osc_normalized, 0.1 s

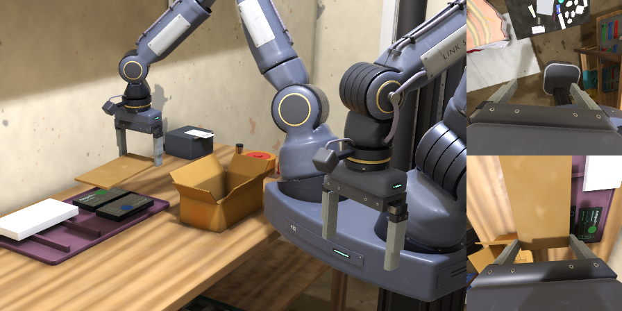R 279 -527 175, -6 -3 -100, 37 -93 0, 99. L 360 263 277, 0 0 -100, 0 -100 0, 110. Base. Camera 1031 858 691, -57 -76 -31, -81 59 2

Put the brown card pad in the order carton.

[-0.147, 0.023, 0.011, 0.000, 0.012, 0.000, -0.71, 0.000, 0.000, 0.000, 0.000, 0.000, 0.000, -1.00, 0.000, 0.000, 0.000]
